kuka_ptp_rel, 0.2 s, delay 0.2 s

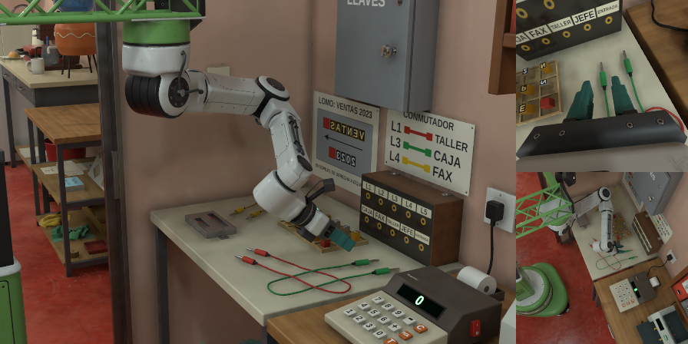R joints -21 82 122 134 -11 -91 69, 701 -197 68, 77 -21 -61, -26 -97 0, 32. Torso joints 430. Base. Camera -307 -1335 664, 54 80 -27, 83 -56 0

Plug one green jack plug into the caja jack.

PTP_REL {A1 0.16, A2 -0.50, A3 0.78, A4 -3.92, A5 0.78, A6 3.52, A7 0.32}
